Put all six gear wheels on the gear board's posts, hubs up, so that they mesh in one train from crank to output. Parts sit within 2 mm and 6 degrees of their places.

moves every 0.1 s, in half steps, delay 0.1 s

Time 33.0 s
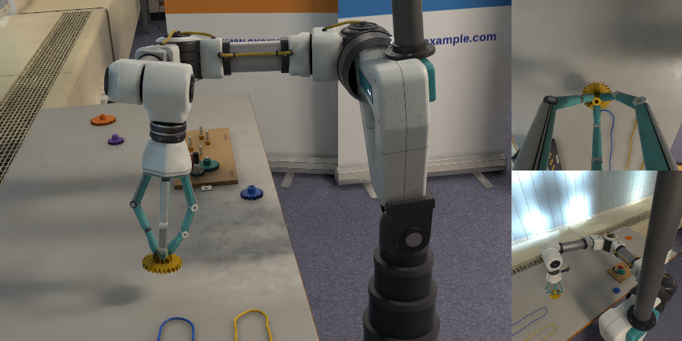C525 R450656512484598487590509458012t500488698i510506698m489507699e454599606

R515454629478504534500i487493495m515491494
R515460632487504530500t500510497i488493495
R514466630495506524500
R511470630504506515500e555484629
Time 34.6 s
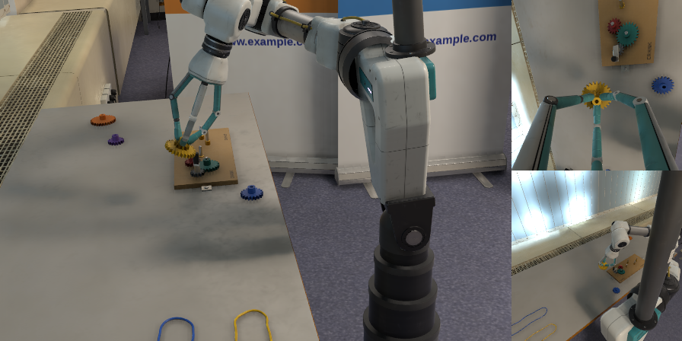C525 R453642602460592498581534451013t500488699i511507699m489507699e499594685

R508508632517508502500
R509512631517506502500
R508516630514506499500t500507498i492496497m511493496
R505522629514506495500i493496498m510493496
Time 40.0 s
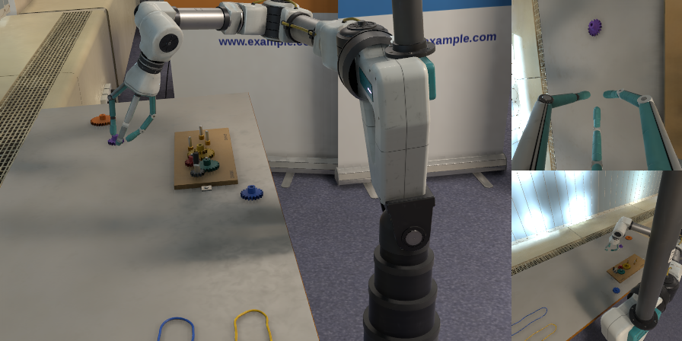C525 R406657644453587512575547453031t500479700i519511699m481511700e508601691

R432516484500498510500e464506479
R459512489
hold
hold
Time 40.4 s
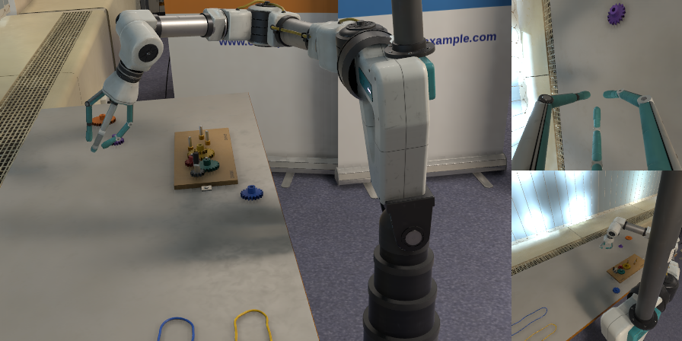C525 R393659641449585512573550454031t500479700i519511699m481511700e501602687

hold
hold
hold
B500496500
B501488500
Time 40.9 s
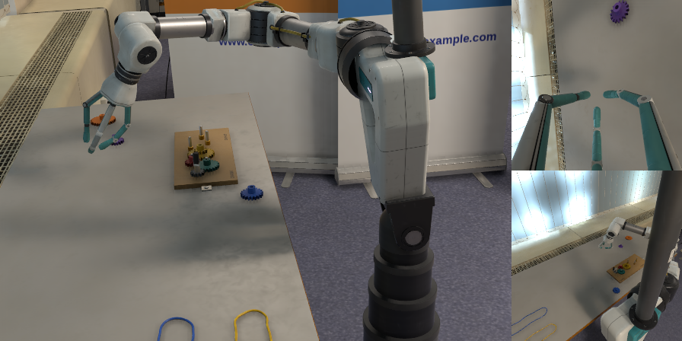C525 R392659641448585512572551454031t500479700i519511699m481511700e500602686

R501498502 B501477500
B502468500
B502460500
B503453500
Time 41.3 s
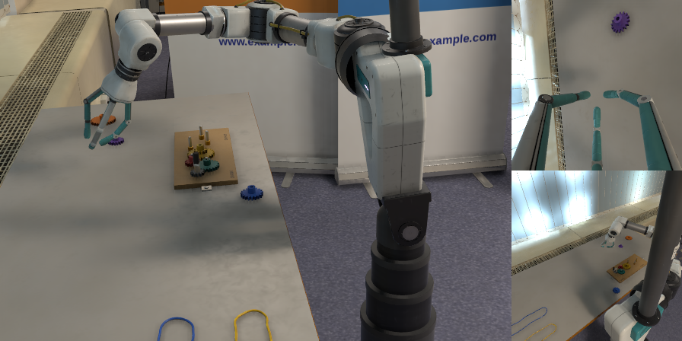C525 R391659649448584512572551454031t500479700i519511699m481511700e500602695

B503447500
B503443500
B503440499
B504439499
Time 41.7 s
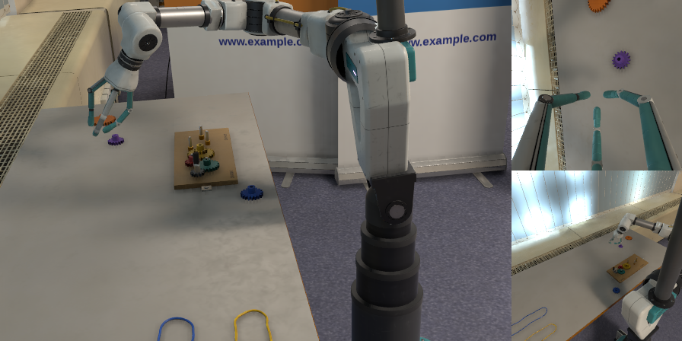C525 R388660672448585512572551454031t500479700i519511699m481511700e498602718

B504438500
B504438500
B504440500
B503444500
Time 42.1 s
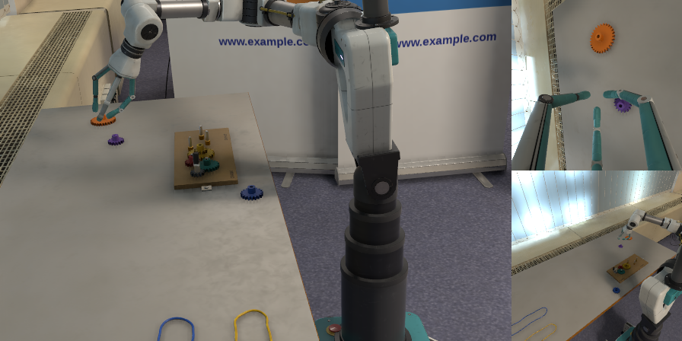C525 R385660700448585512572551454031t500479700i519511699m481511700e494602745

B503449500
B503455500
B502463499
B501471499
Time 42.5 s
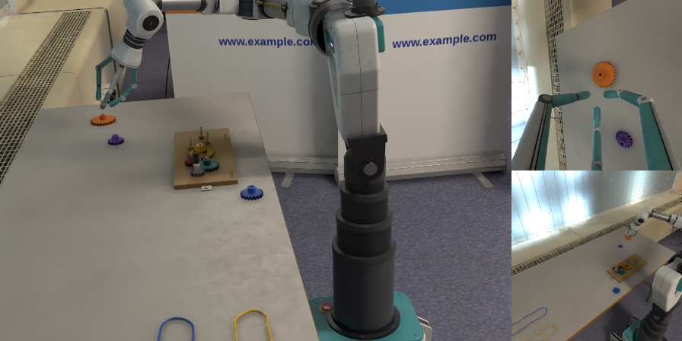C525 R383660723448585512572551453031t500479700i519511699m481511700e491602767

B501479500
B501488500
hold
hold
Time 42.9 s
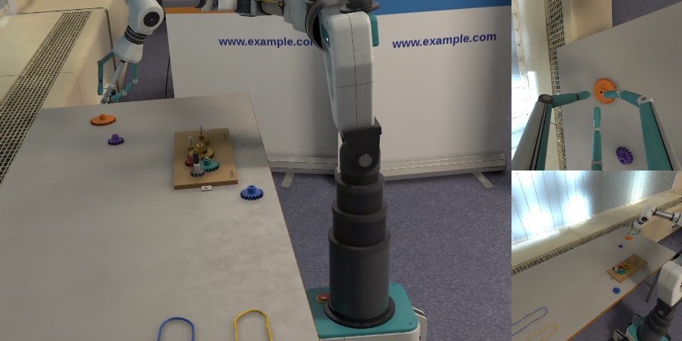C525 R382660732448585512572551453031t500479700i519511699m481511700e490602777

hold
hold
hold
R489502506496500485500
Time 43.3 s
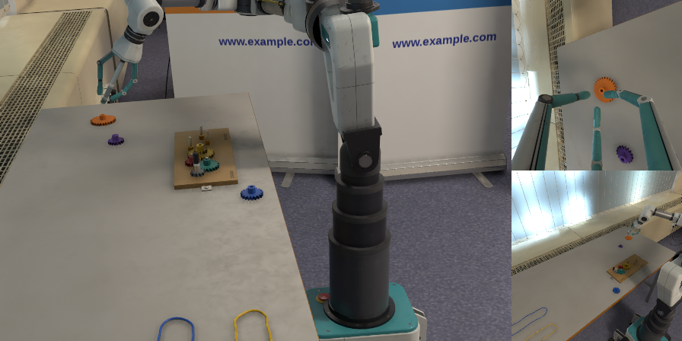C525 R382659731448584512572551454031t500479700i519511699m481511700e490602776

R476508508493500470500
R463518508490500457500
R462532506489500453500
R471540505489500453500
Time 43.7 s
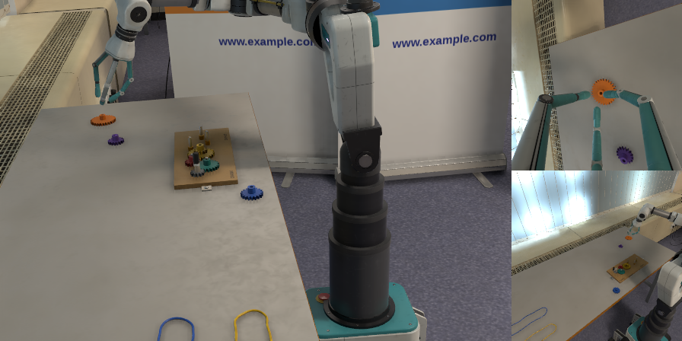C525 R379661733460591509578540452031t500479700i519511699m481511700e484602773

R478542501489500453500
R486540501489500453500
R492536499490498457500
R496530498493498470500
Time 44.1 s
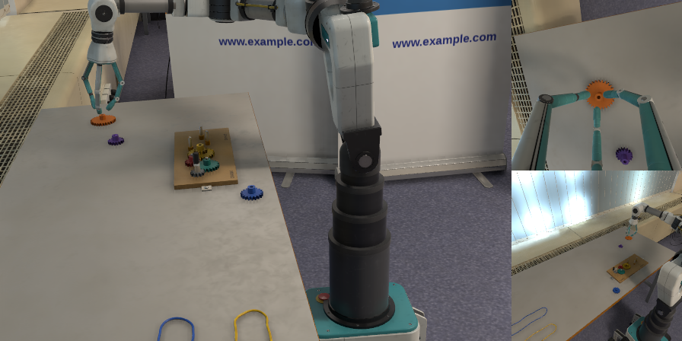C525 R376669733487599503586513450031t500479700i519511699m481511700e470603761

R500522497
R504512499
R504504499502500499500
hold
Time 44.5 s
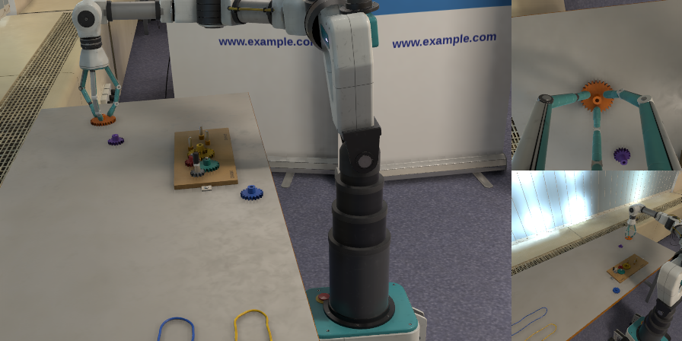C525 R376674733500600499587500451031t500479700i519511699m481511700e464604753

hold
hold
hold
R503498498t500505500i496498500m504497500
R505500496
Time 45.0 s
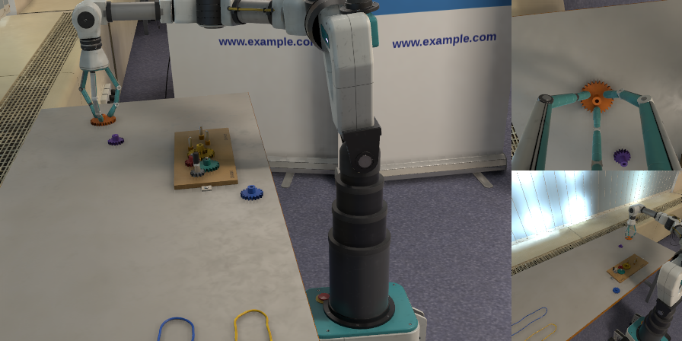C525 R376674733500600500587500451031t500479700i519511699m481511700e464604753

Rt500505500i496498500m504497500
Rt500504500i496498500m504497500
Rt500504499i496497499m505497499
R502496499t500511496i486492495m514492495
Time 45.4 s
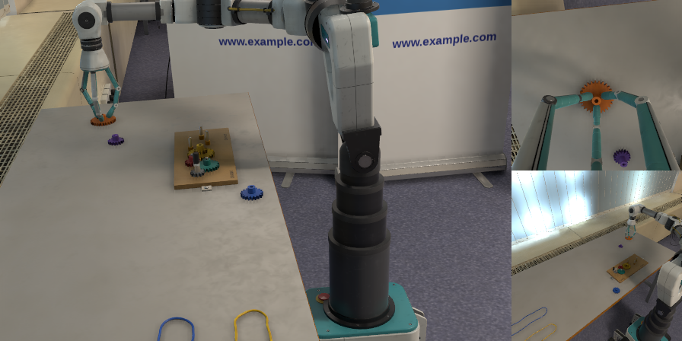C525 R377674733500600500587500451019t500485700i514508699m486508700e464605753

R502490499t500517493i479488490m521488490
R503478498t500514495i482490492m518490492
R508454494t500511496i484490493m516492493
R510436490
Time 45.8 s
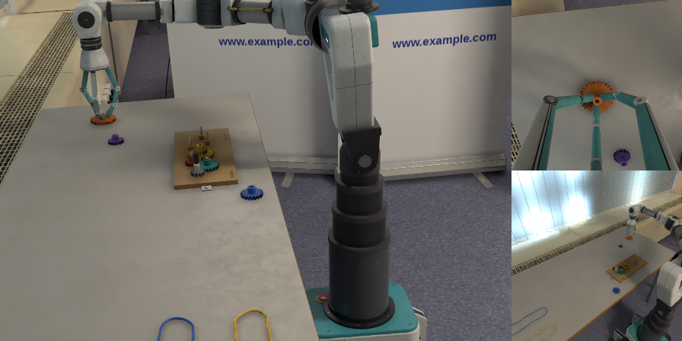C525 R377674733500600500587500451012t500489698i511507698m490505698e464604753

R510444490
Ri483490493
R505486496
hold
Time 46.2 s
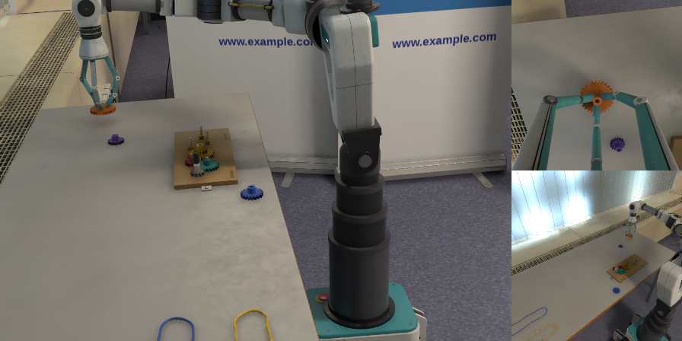C525 R378666732500600500587500451012t500488698i511507699m490505698e465601754

hold
hold
hold
R518478487504500515500
R534460472506498531500
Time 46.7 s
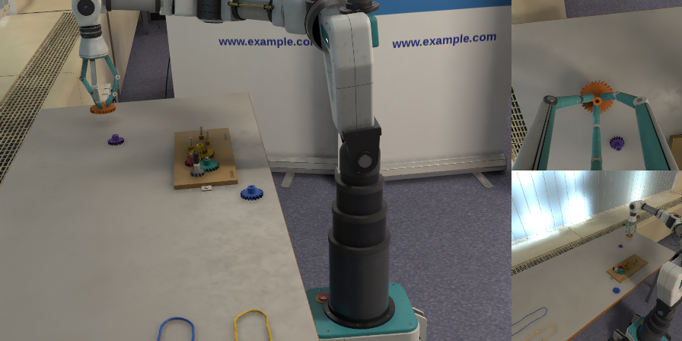C525 R378665732500600500587500451012t500488698i511507699m490505698e465601754

R561442451507498542500
R582436433506496548500
R596442414505496546500
R603452407504496545500
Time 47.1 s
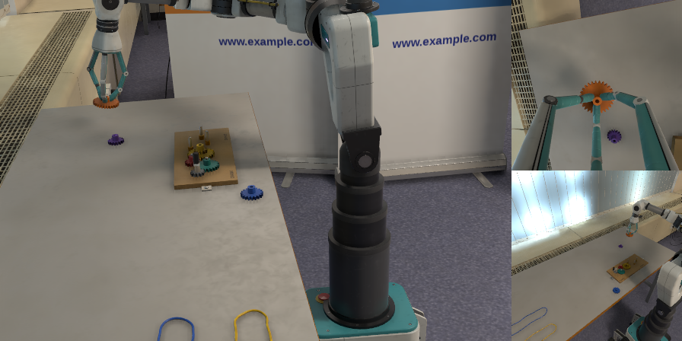C525 R384658726479598504585520452012t500488698i511507699m490505698e476600766

R606460402500494540500
R606468402497494532500e548494534
R606476402496492521500i483489493m516493494e530492520
R604480403493492510500e512490506
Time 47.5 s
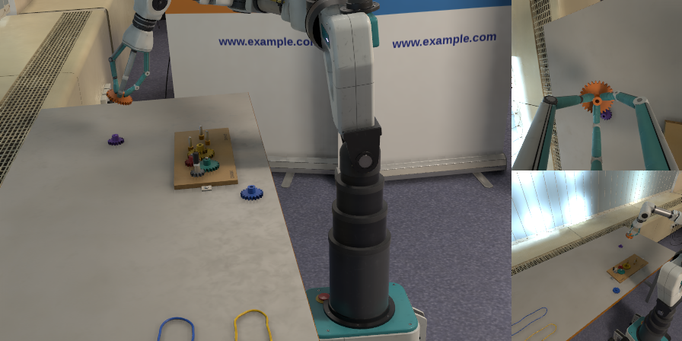C525 R399650711456590505579541455012t500488698i511507699m490505698e487599775

R602484402492492503500
R600490404492492496500
R600494404492492493500
R600498404492494489500
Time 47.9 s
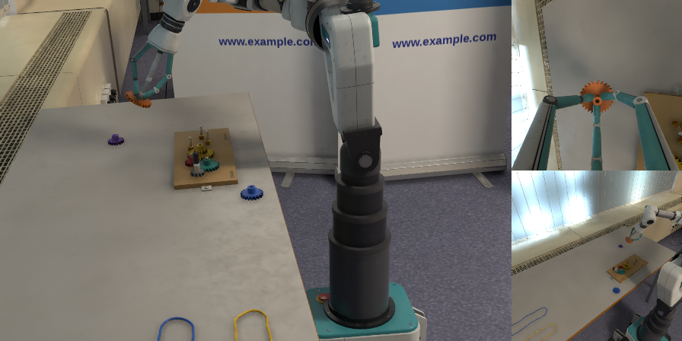C525 R415648695451587499579543456012t500488698i512507699m490506698e487597774

R599504402491494484500
R594508403493494478500
R590518407497492470500e438498444
R582524413501494462500
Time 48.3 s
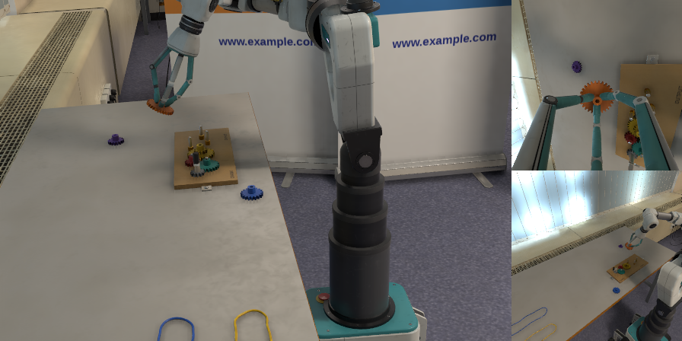C525 R432649678458591493583535457012t500488698i512507699m490506698e479597768

R567534426504494456500
R549542442508496454500
R528542464508496458500
R513534480508496464500t500510497i482490492
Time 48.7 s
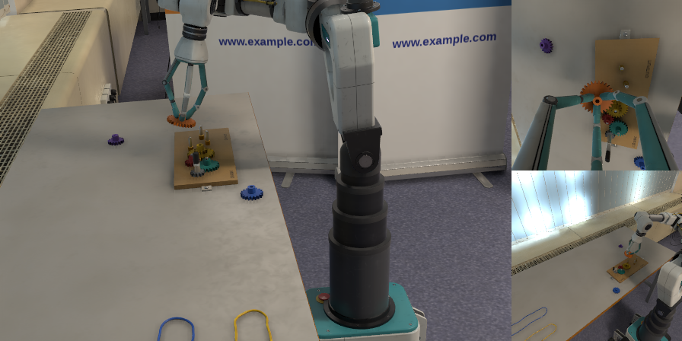C525 R445654666480598494591516461012t500488698i512507699m490506698e467598757

R503524490507498472500
R499516496505498481500
R500510497503500488500
R500506497502500493500i483491492m515494494
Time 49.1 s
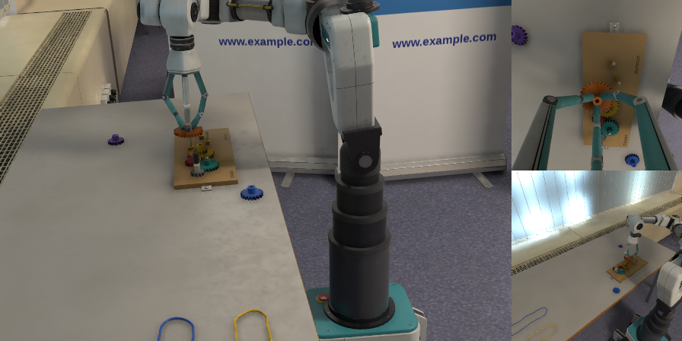C525 R447660664498600498593501462012t500488698i511507699m490506698e463601751

R502502499502500496500
Ri483491493
Ri482490493m516493494
hold
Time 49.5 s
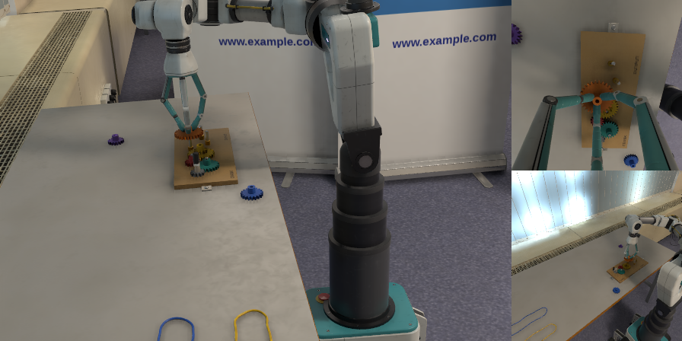C525 R447661664502600499593498463012t500488698i511507698m490506698e462602750

hold
R503500498500502500500
R505504496500504500500
R505508496
R503512498
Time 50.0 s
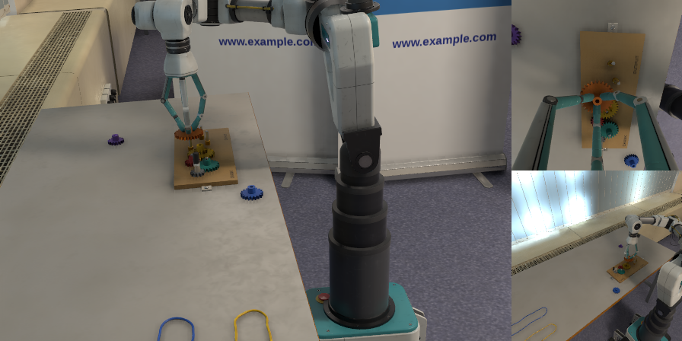C525 R447661664502600499592498462012t500488698i511507698m490506698e462602750

R503514498500502500500
R503518498
R503520498
R502520499
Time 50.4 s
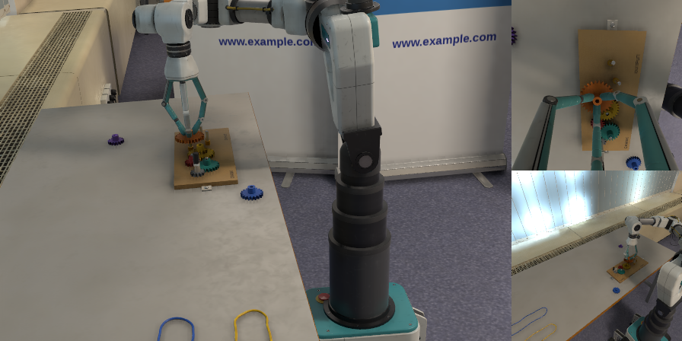C525 R448664664502600499592498460012t500488698i511507698m490506698e462603750

R502518499
R502516499
R503516498
R503512498
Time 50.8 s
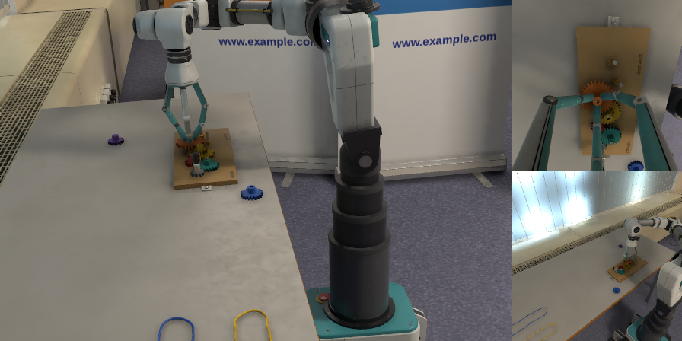C525 R448667664502600499592498460012t500488698i511507698m490506698e462605750

R503508498
hold
hold
R502502499t501507498i487493495m511495496
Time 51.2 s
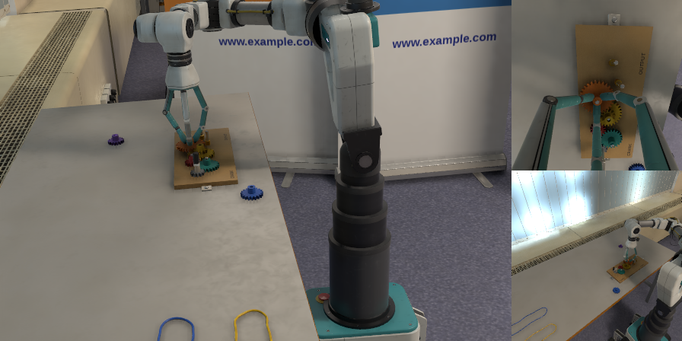C525 R448669663502600499592498460012t500488698i511507698m490506698e462606750

Rt500502500i495498499m504498499
R502504499t500499500i501500500m499500500
R502500499t500499500i501501500m499501500
R502480499t500498500i502501500m499501500
R498456501500500503500t500497500i502501500m498501500
R475436514498500517500t500494500i504502500m495503500
R452432529494498532500i504502500m494503500
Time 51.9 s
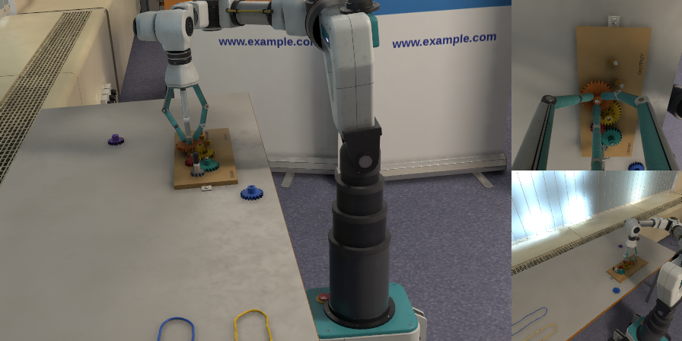C525 R447667664502600499592498460018t500485698i514508699m487507699e462605750

R424444545493498543500t500496501i504502501m495503501e549466561
R408462555494498548500t500498501
R399478559496498548500t500498501
R395490560498498547500
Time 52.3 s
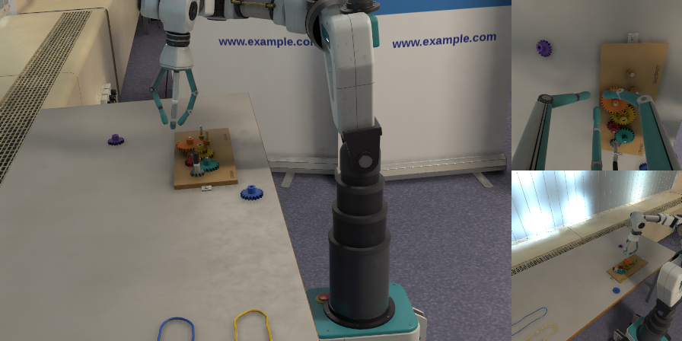C525 R435657670481598495591515461030t500479699i518511699m481511699e468600758

R392500560500498540500
R391506558503498530500
R387516556507498515500
R388522555508500497500e496506498
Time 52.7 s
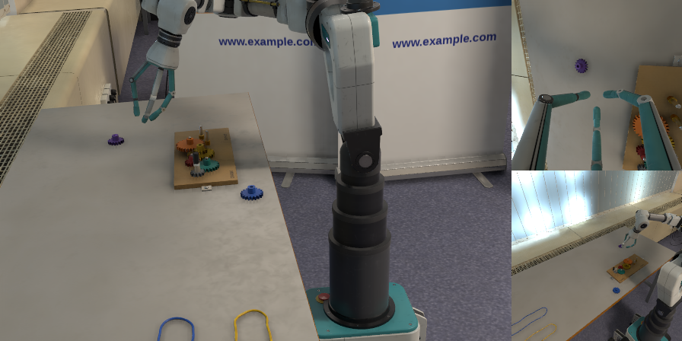C525 R416657680460591494585535462031t500478700i519511699m481511699e476601766

R395536550507500480500
R407546540506498468500
R433556528505498461500
R458560514504498456500
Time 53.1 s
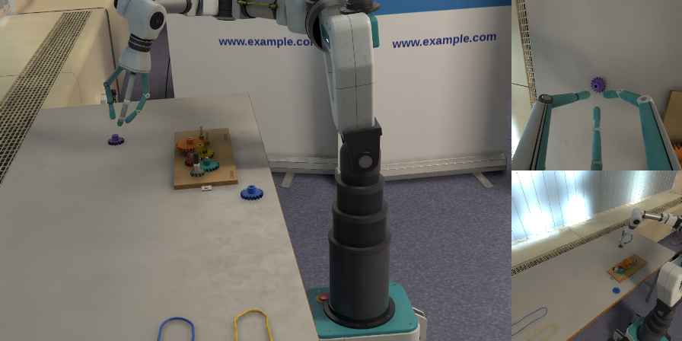C525 R398662689467594498588530464031t500478700i519511699m481511699e473602763

R478554504503498455500
R489544498502498456500
R496526498501498469500
hold
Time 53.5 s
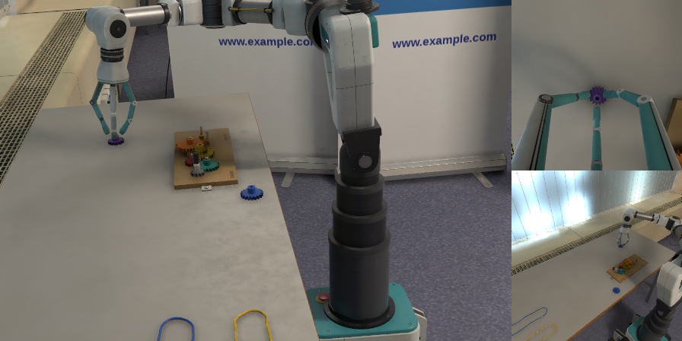C525 R394672691493600499593507465031t500478700i519511699m481511699e464605753

R502502499501500494500
hold
R502498499
hold
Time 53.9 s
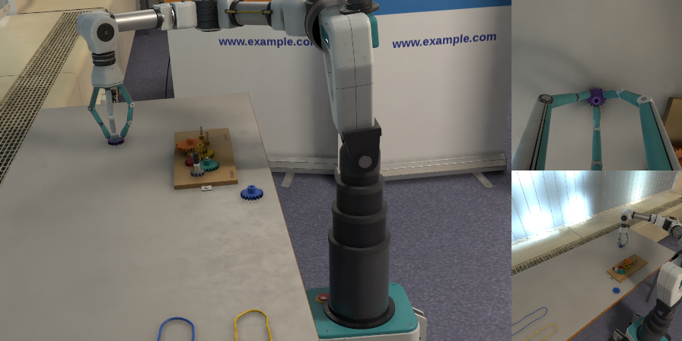C525 R394674691500600499594500466031t500478700i519511699m481511699e462606749

Rt500505500i496498500m504498500
R504498499
R504500499t500505500i496498500m504497500
Rt500504500i496498500m504497500
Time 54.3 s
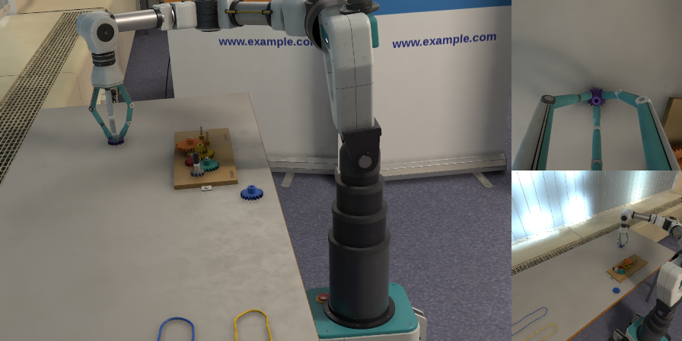C525 R394674691500600500594500466022t500483700i515509699m485509699e462606749

Rt500504499i495497499m505497499
R502498499t500512496i486492495m514492495
R502494499t500502500i499499500m502499500
R502486499t500506499i493496498m507496498
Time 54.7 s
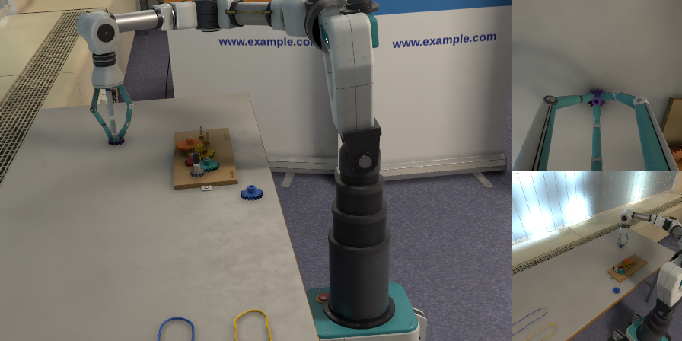C525 R394675691500600500594500465013t500487699i511507699m489507699e462606750

R505468496t500510497i488492495m513492495
R511444494m512492495
R514438495t500507498i492495497m508494497
R510454497t500505498i495496498m506495497
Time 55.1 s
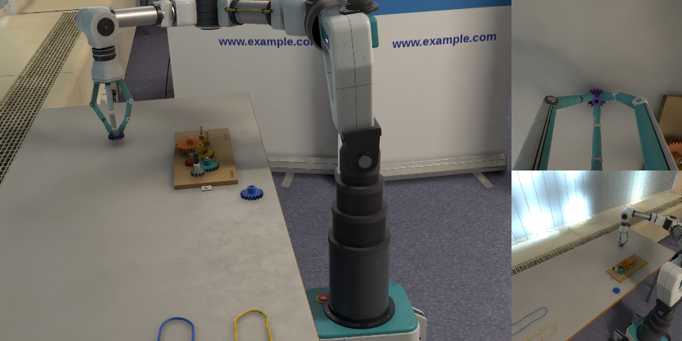C525 R395669691500600499594500466013t500487699i511507699m489507699e462604750

Rt500504499i496497499m504496498
Rt500503499i497497499m503497499
hold
Rm504497498
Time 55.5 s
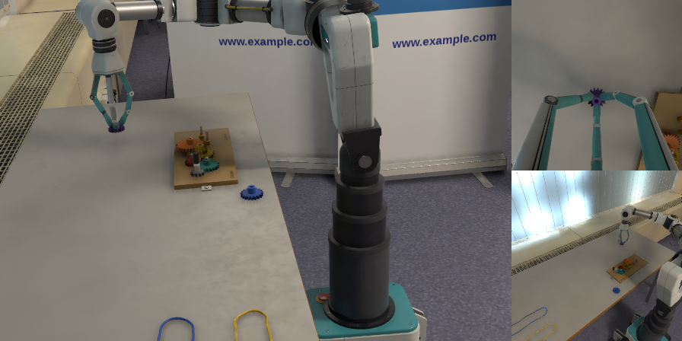C525 R395665691500600500594500465014t500487699i511507699m488507699e462602750

R505494496500500503500
R520476493499498516500
R540454490499496531500i496497498
R572434483500494543500t500505498i495497498m505496498
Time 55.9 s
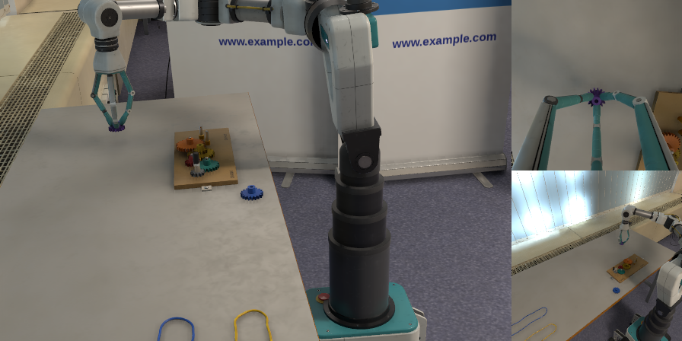C525 R396664690496600499594504466014t500486699i511506699m489507699e463602751

R602426475498494547500i494496498
R623434467497492545500t500506498m506495498
R635446463496492541500t500508498i492495497m508494497e571480567
R641462461497490532500t500508497i491494496m509493496
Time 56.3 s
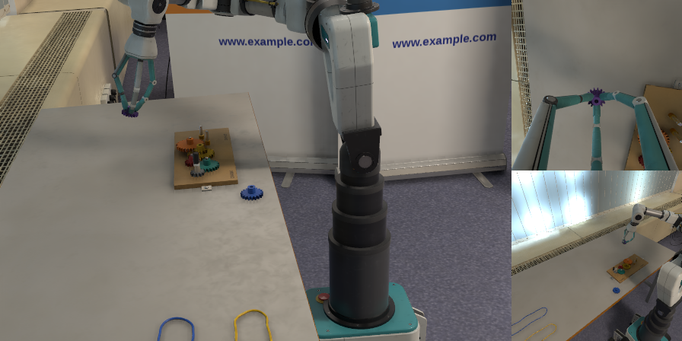C525 R411652686469595498591528469013t500487699i511506699m489506699e473598763

R643474459496490521500
R643484459496490505500t500507498i492494497m508493497
R640496459499490488500t500509497i491494496m509493496
R633508459503490475500t500510497i489492496m511492496e483494488
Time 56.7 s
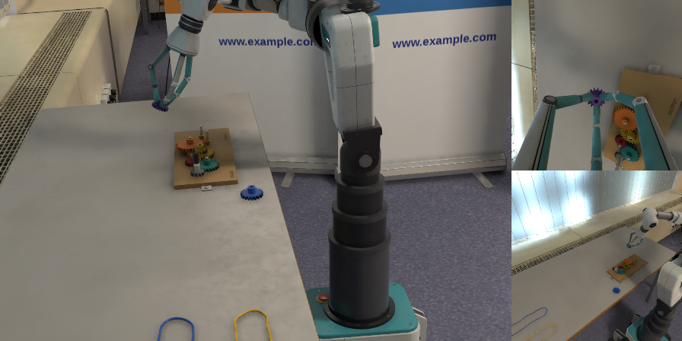C525 R433648680458591494588539473013t500487699i510506699m489506699e480596770

R621520461505490464500e472498476
R600534466508490458500i490492496
R573544474507492457500
R545546483508494461500t500509497i491493496m510493496
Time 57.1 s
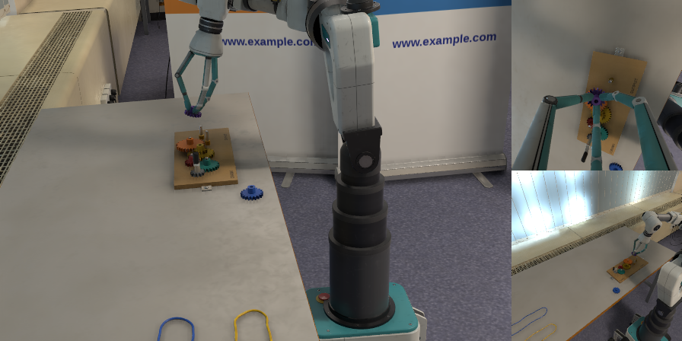C525 R453652674476597494595522479013t500487699i510506699m489506699e476595766

R520538490506496465500i492494496m509493496
R505526494505496474500t500508498
R502518496504496479500
R500512497503498488500t500509497i491493496
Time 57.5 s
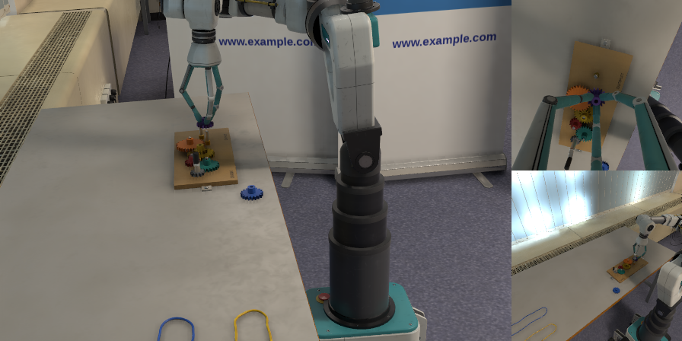C525 R458659673495600498598504482013t500487699i510506698m489506699e471599761

R502508499502498493500
Ri492494497
R502500499502500499500
hold
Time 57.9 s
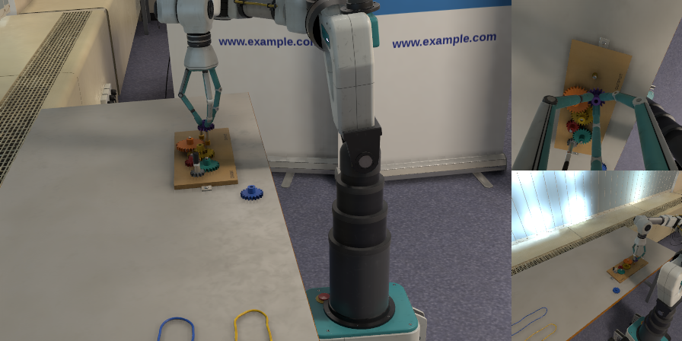C525 R458660673500600499599500483013t500487699i510506699m489506699e470600760

Ri491493496m510493496
hold
hold
R504502495500504500500
R504506495500506500500
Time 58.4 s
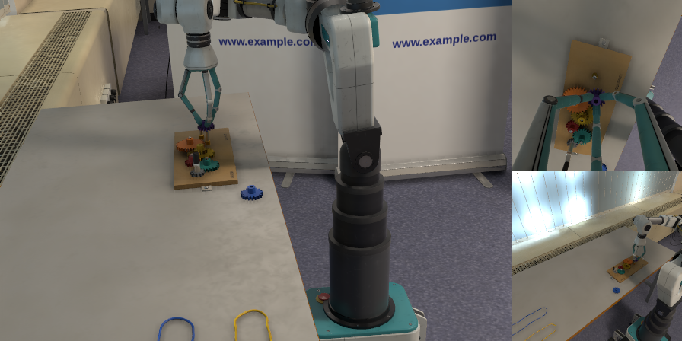C525 R458660673500600499599500483013t500487699i510506699m489506699e470600760

R504510495
R503512498
R503514498
R503518498
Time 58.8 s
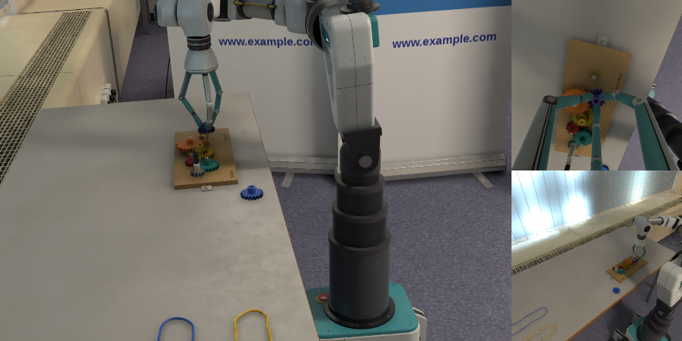C525 R459662673500600499598500481013t500487699i510506699m489506699e470601760

R503520498i492492496m509492496
R502520499
R502518499
R502518499
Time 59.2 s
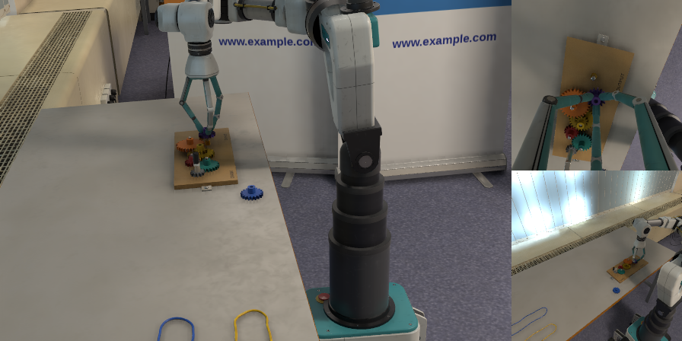C525 R459666673500600499598500480013t500486699i511505698m489505699e470603760

R502516499t500510497m510492496
R502512499
R503508498
hold
